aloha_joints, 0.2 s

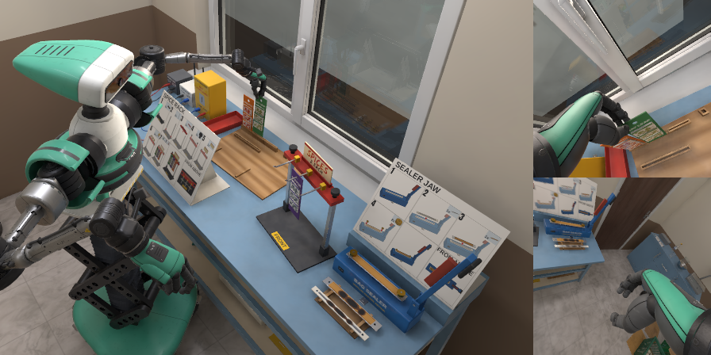R joints 107 90 -70 103 89 -86 12, 436 -452 461, 0 0 -100, 100 1 0, 38, tips 15 21 124, 23 73 126, 6 73 125, -10 40 66, -21 39 59. L joints 108 109 -104 91 62 -62 50, 347 702 233, 3 -5 -100, -51 -86 3, 0, tips 15 -41 124, 24 -53 125, 6 -54 125, -10 -41 57, -21 -41 52. Torso joints 296. Base. Camera 740 -1002 1317, -14 73 -66, 97 23 4
[1.884, 1.895, -1.822, 1.591, 1.076, -1.078, 0.865, 0.00, 0.015, -0.041, 0.124, 0.024, -0.053, 0.125, 0.006, -0.054, 0.125, -0.010, -0.041, 0.057, -0.021, -0.041, 0.052, 1.874, 1.569, -1.228, 1.798, 1.557, -1.494, 0.215, 0.39, 0.015, 0.021, 0.124, 0.023, 0.073, 0.126, 0.006, 0.073, 0.125, -0.010, 0.040, 0.066, -0.021, 0.039, 0.059, 0.296, 0.000, 0.000, 0.000]

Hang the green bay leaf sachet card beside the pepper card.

[1.893, 1.904, -1.814, 1.636, 1.063, -1.104, 0.884, 0.01, 0.017, -0.056, 0.118, 0.022, -0.044, 0.121, 0.005, -0.047, 0.121, -0.010, -0.042, 0.056, -0.021, -0.041, 0.051, 1.880, 1.566, -1.223, 1.793, 1.558, -1.502, 0.214, 0.39, 0.015, 0.021, 0.124, 0.023, 0.073, 0.126, 0.006, 0.074, 0.125, -0.010, 0.040, 0.066, -0.021, 0.039, 0.059, 0.294, 0.000, 0.000, 0.000]
